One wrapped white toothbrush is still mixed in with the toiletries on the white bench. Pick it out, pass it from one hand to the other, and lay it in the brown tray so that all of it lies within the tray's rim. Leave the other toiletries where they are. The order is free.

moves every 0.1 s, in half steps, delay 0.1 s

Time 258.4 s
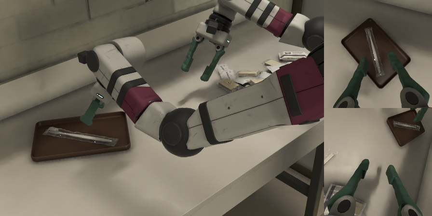C532 R516639509453581464422481559046e588606491 L449639477450581531536486592058e504610409

L485442519507502510500
L491464511
L497484503503500503500
hold
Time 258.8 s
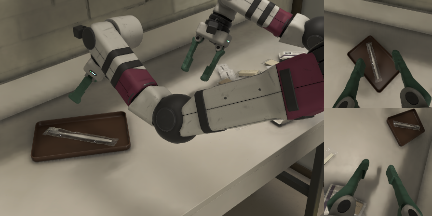C532 R516639509453581464422481559046e588606491 L446629481446576536538484591070e502607410

L500500500500500500500
hold
hold
hold
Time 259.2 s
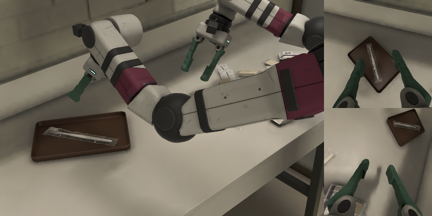C532 R515639509453581464422481559046e588606491 L446629481446576536538484591070e502607410

hold
hold
hold
hold
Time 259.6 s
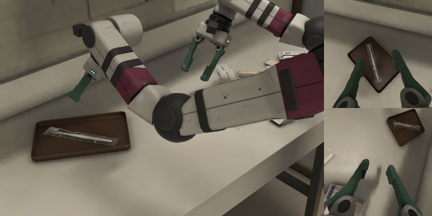C532 R515639509453581464422481559046e588606491 L446629481446576536538484591070e502607410

hold
hold
hold
hold
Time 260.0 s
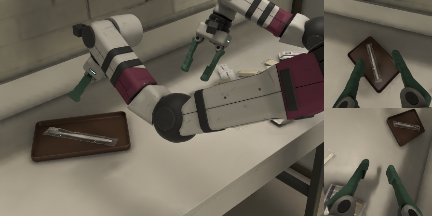C532 R515639509453581464422481559046e588606491 L446629481446576536538484591070e502607410

done
